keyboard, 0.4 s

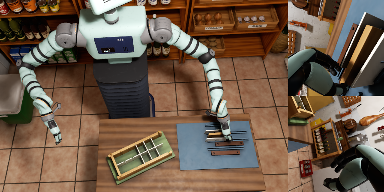R -498 1284 418, -15 91 -39, 59 -24 -77, 24, tips 13 21 105, 18 57 105, 3 57 105. L 405 1413 478, 45 89 2, -5 0 100, 28, tips 13 -19 104, 18 -59 105, 4 -60 105. Base. Camera 1487, -4 89 45, 100 4 0

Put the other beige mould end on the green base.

L> f11
